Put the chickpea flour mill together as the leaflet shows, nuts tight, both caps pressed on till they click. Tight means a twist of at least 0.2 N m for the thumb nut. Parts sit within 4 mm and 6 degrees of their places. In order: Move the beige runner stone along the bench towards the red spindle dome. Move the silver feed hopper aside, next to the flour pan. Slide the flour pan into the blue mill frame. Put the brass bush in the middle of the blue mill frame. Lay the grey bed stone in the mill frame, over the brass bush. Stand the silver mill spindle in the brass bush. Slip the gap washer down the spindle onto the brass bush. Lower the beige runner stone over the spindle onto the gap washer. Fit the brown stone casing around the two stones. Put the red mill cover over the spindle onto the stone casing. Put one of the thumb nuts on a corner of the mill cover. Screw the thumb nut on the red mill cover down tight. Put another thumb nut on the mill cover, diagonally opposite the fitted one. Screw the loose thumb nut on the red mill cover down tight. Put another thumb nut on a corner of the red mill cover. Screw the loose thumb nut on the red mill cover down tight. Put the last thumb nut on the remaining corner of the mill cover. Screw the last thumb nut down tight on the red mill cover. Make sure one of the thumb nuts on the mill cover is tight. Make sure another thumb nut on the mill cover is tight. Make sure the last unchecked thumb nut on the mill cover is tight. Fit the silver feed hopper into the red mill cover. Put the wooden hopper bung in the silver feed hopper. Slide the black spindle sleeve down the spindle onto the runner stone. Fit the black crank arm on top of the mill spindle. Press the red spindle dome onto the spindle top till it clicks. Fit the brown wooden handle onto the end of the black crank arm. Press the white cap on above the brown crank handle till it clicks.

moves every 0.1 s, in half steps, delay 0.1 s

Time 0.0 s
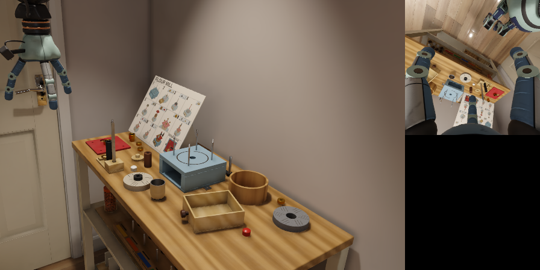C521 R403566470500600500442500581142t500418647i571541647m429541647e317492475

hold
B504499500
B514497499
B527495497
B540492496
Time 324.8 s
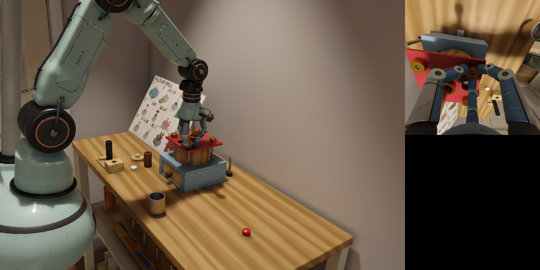C521 R495621537500600500402500478019t500482646i515510646m484509646e439504498

R500500500500576500500i490493494
R500500500500606500500
R500500500500618500500t500509496i488493494m511493494
R500500500500620500500t500510495i486492493m513492493
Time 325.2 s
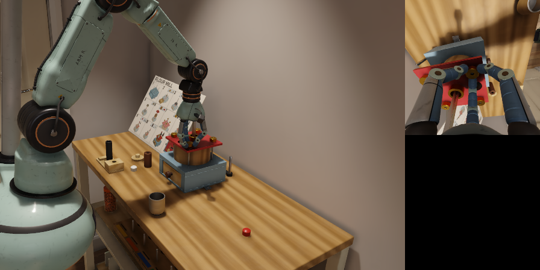C521 R494621537500600500403500525020t500482646i516509646m485509646e439504498

R500500500499620502500t500511495i485492492m514491492
R501500498499620502500t500512494i484491491m515490491
R501500498500620500500
R501500498500620500500
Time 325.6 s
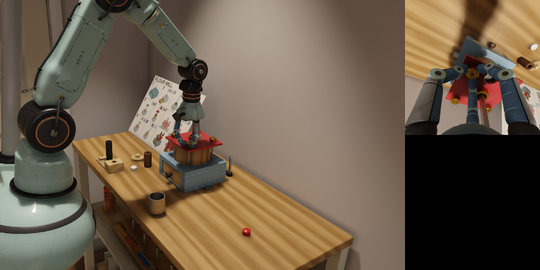C521 R494621537500600500459500591019t500483646i516509646m485510646e439504498

R501500498500620500500
R501500498500620500500
R501498498500618500500
R501498498500620500500t500511495i483492491m513489492
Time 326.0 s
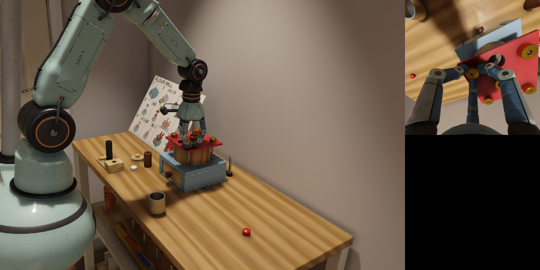C521 R494621537500600500536500593019t500483646i516509646m485510646e439504498

R501500498500620500500
R501500498500618500500t500506497i491496496m507494496
R501500498500622500500t500501500i500499500m500501500
R500500497500566500500t500498500i502501500m498502500
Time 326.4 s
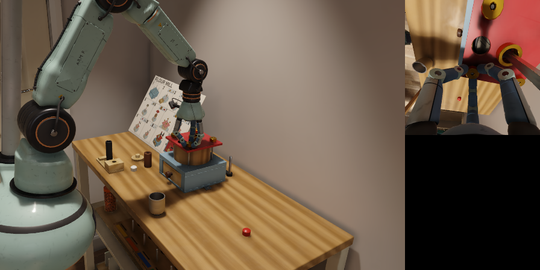C521 R495621537500600500598500520019t500482646i516509646m485509646e440504498

R498500499500470500500t500496500i503502500m496502500
R500500500500404500500i503502500
R500500500500382500500
R500500500500380500500t500499500i502501500m498501500
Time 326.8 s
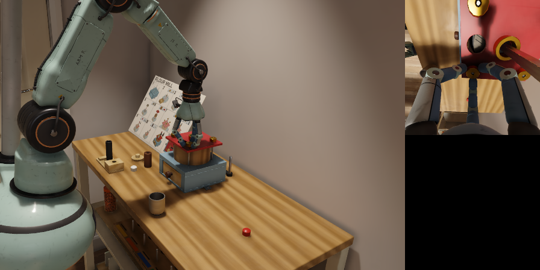C521 R494621537500600500597500524027t500478646i519511647m482512646e439504498

R500500500500382500500t500498500
R500500500500382500500m498500501
R500500500500380500500
R500500500500380500500
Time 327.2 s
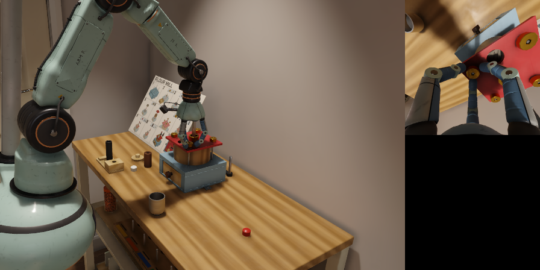C521 R494621537500600500542500591031t500476646i521512647m480512646e439504498

R500500500500380500500
R500500500500380500500
R500500500500380500500
R500500500500380500500t500510501i495498500m505497500
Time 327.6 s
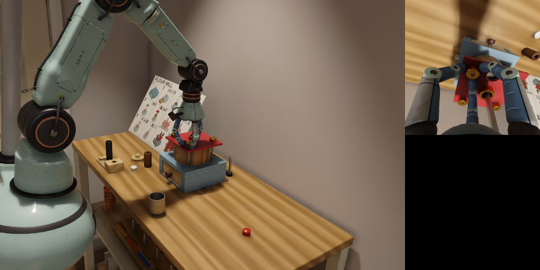C521 R495621537500600500466500594032t500476646i521512647m479512647e439504498

R500500500501382498500
R500500500501380498500t500505500i495498500m505497500
R500500500500380500500t500500499i495497500
R499500502500406500500i498498500m502501499
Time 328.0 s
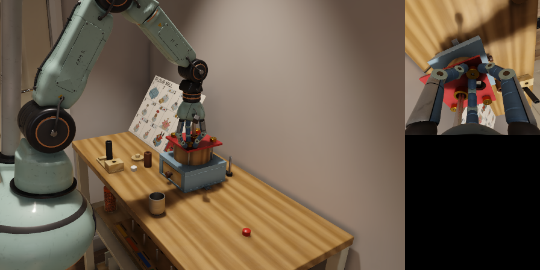C521 R495621537500600501402500521022t500482648i517510647m481509647e439503498

R499500502500454500500t500508497i495496497m509497496
R500500500t500514495i489492493m514493493
Rm511493494
Rm510492495
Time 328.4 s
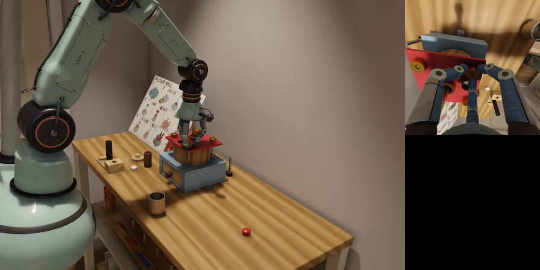C521 R495621537500600500402500478020t500483647i515510647m484509647e439504498

Ri490491494
hold
R497500500
hold
Rt500513494i490490493m511491494
Rt500514493i488490492m512490493
Rt500515493i487489491m514489492
R498502499500508500500t500516492i486488491
R498500499500550500500
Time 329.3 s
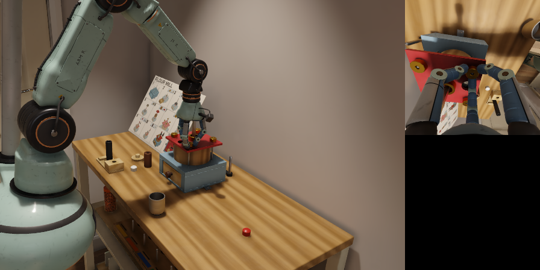C521 R494621537500600500402500479019t500483647i515510646m484509646e439504498

R500500500499594502500
R500500500499616502500
R498500499500620500500
R498500499500620500500t500516493m513487492
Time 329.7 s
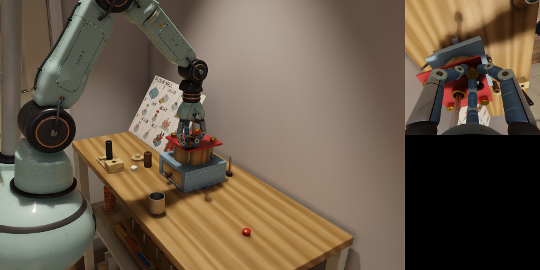C521 R494621537500600500403500525019t500483647i515509646m484509646e439504498

R500500500499620502500
R500500500499618502500
R500500500500620500500
R500500500500620500500
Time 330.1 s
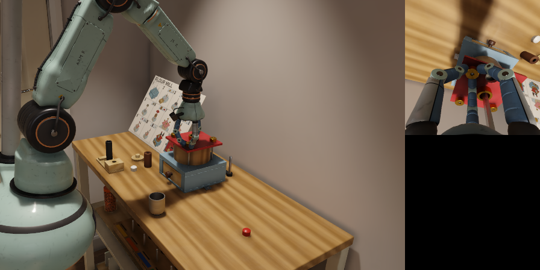C521 R494621537500600500470500595019t500483647i515509646m484509647e439504498

R498500499502618501500
R500500497502618501500
R500500497500620500500
R500500500500620500500
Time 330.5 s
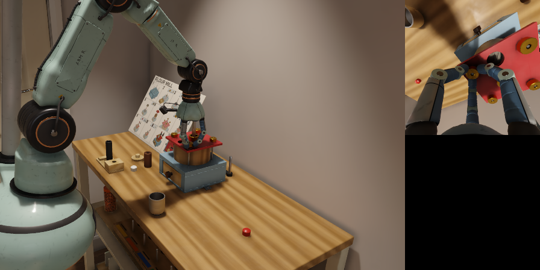C521 R494621537500600500546500589019t500483647i515509646m484509647e439504498

R500500500500620500500t500512495i489491494m510491494
R500500497502620501500t500504498i496497498m503496498
R498502499502604501500t500499500i501501500m499500500
R498502499500520500500t500497500i502501500m497501500
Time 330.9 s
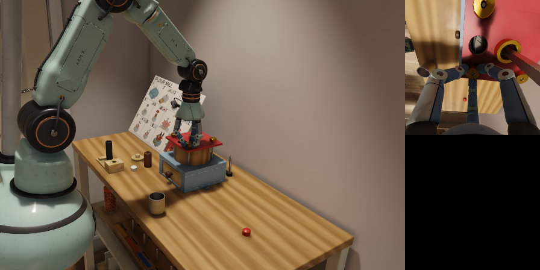C521 R494621537500600500600500509020t500483647i516510647m485510647e439504498

R500500500500430500500t500495500i504502500m495502500
R500500500500390500500t500492499i506503500m494503500
R500500500500382500500t500495499m496502500
R500500500500380500500i501500500m498500500
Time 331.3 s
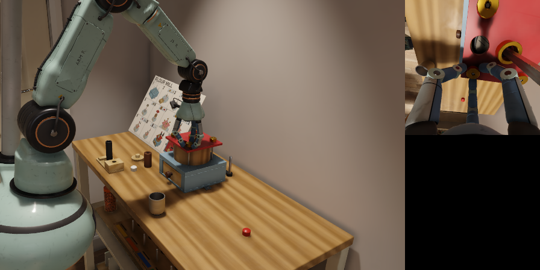C521 R494621537500600500594500534030t500477647i520512647m480512647e439504498

R500500500501380498500
R500500500501380498500
R500500500500382500500t500501500
R502500501500382500500m501500500
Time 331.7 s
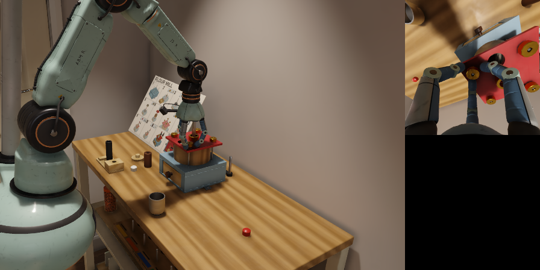C521 R494621537500600501541499591034t500475646i522513647m478512647e439503498

R500500500500380500500
R500500500498380499500
R500500500501380498500t500505500i495497500m505497500
R500500500501382498500t500501500i498499499m502499499
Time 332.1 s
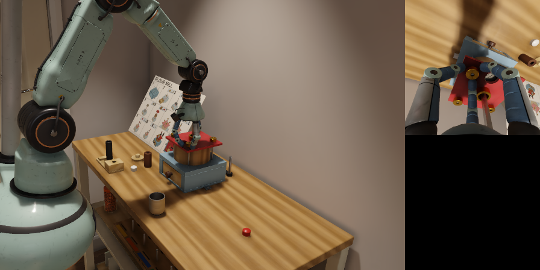C521 R494621537500600500445500584032t500476646i521512647m479512647e440504498

R500500500500380500500t500506498i492495497m508496497
R500500500500380500500t500505500i496497500m504498500
R500500500500390500500t500504501i497499501m499501501
R500500500501430498500t500500499i499499499m502499499
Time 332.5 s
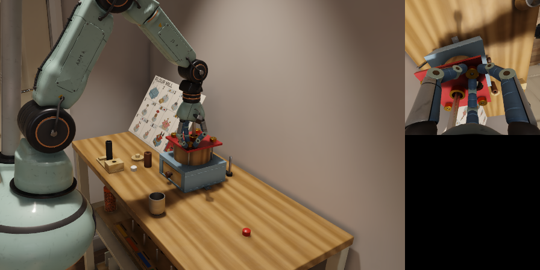C521 R494621537499600500401499510022t500481646i516510646m483509646e440504498

R500502500500474500500t500505496i493494495m509495495
R500500500500496500500t500509495i488491492m513493493
Rt500507497i492493495m509495496
R500498500500504500500t500507497
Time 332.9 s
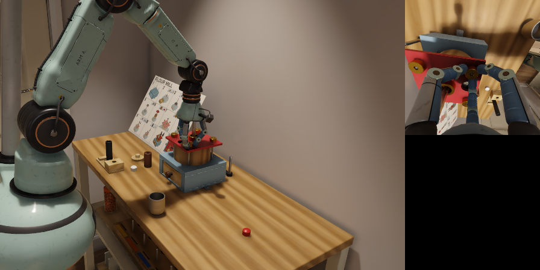C521 R494621537499600500402499479020t500481645i515509645m484509645e440504498

R500498500500540500500
R500498500500586500500i492493495
R500498500500612500500t500508496i490493494m509493495
R500498500500618500500t500510496i488493494m510492495
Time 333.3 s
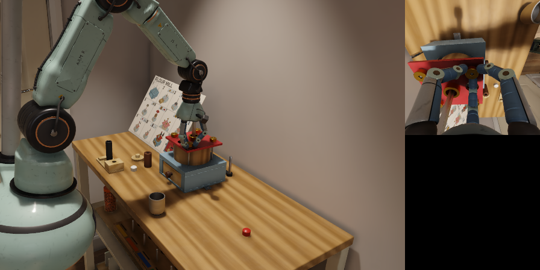C521 R494621537500600500401500510020t500481645i515508645m485510645e439504498

R500498500500620500500i487492493m511491494
R501498498499620502500
R501498498499620502500t500510495
R500498497500620500500
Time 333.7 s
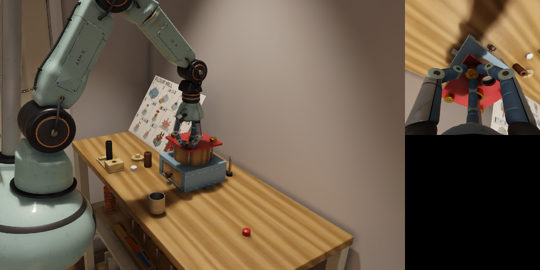C521 R494621537500600500445500584019t500482645i515508645m486510645e439504498

R500498497500620500500m509489493
R500498497499620502500
R498498499499620502500i485495492m507486494
R497498498500620500500i484496492m505485494
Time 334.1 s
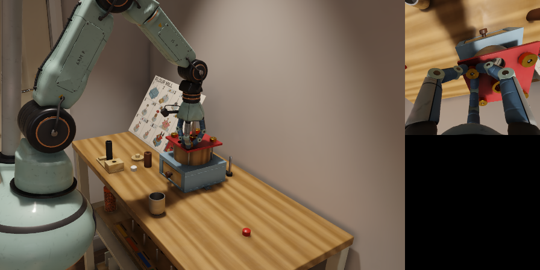C521 R495621537500600500531500595019t500482645i517506645m488513645e440504498

R501500498500458500500i483499492m504482494
Ri485502494m504480493
hold
Rm512486492
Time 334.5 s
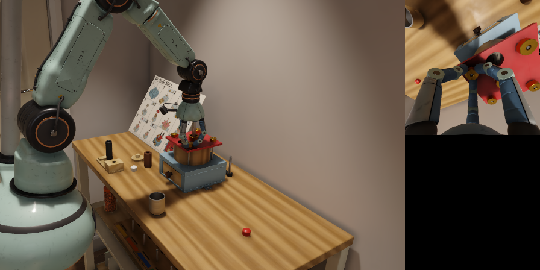C521 R494621538500600500539500592019t500482645i514506644m483510646e440504498

Rm515490492
R503500500500500500500
hold
Ri489498495m514491493
hold
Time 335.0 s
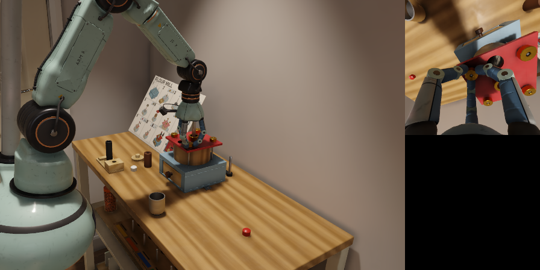C521 R494621538500600500536500593019t500482645i513507644m481507646e440504498

R500500500500500500500m515491492
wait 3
R500500500500500500500
hold
Ri489499495m516492492
hold
Rt500508497i491499496m514493494
Rt500503499i496499499m506497498
Rt500499500i501500500m499500500
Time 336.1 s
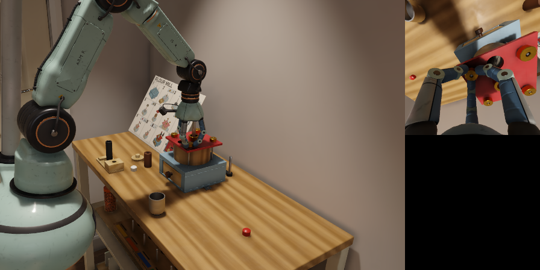C521 R494621538500600500537500593020t500482645i513507644m480509646e439504498

Rt500497500i502501500m498501500
Rt500495500i504502500m496502500
Rt500492501i509505501m496504500
Ri508505502m497504500
Ri507504502m499503500
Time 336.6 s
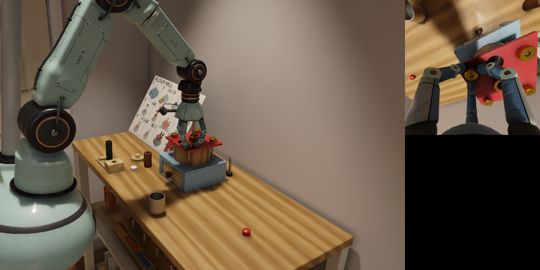C521 R494621538500600500537500593032t500475646i519510645m476511646e439504498

Ri504503501
hold
Rm500501500
hold
hold
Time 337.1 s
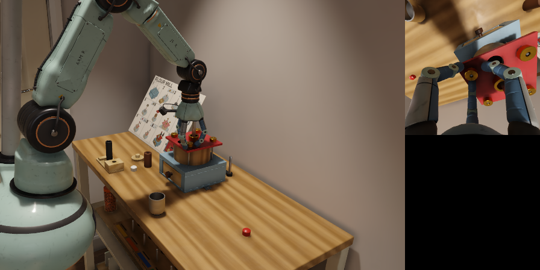C521 R494621538500600500537500593039t500473646i524514646m476513646e439504498

R508498496501482498500t500501500i498499499m502499499
R513496493501468498500t500505499i493496498m507496498
R512498494500478500500t500504500i496498500m504498500
R504500498500492500500t500503501
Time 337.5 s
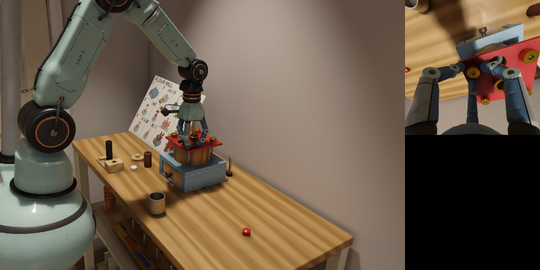C521 R495621537500600500525500597035t500474646i522513646m478513646e439504498

Rt500503501i502501501m502499501
Rt500504501m503498501
Rt500505500m503498500
Rt500505500m504498500
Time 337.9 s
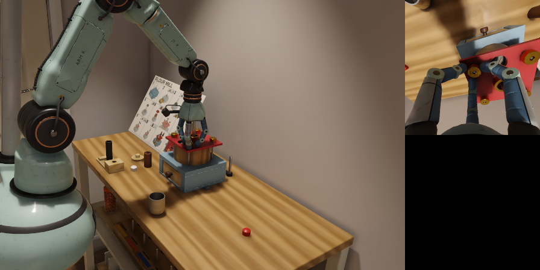C521 R496621537500600500522500598029t500479647i522512646m481511646e440504498

Rt500506500m504498500
Rt500505500m504498500
Rt500500499m504498500
Rt500499499m504498500
